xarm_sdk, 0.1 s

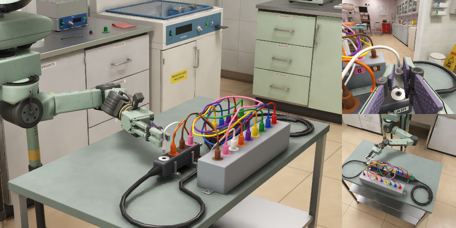R 784 37 974, 95 -28 -13, -28 -96 2, 14. Base. Camera 1684 -1161 1576, -55 76 -33, 81 59 1
arm.set_servo_cartesian([783.7, 37.4, 974.1, 172.8, -82.8, -9.0])
arm.set_gripper_position(102)
base.move(0.0, 0.0, 0.0)

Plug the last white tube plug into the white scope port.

arm.set_servo_cartesian([784.5, 37.9, 966.6, 172.0, -82.2, -8.2])
arm.set_gripper_position(3)
base.move(0.0, 0.2, 0.0)
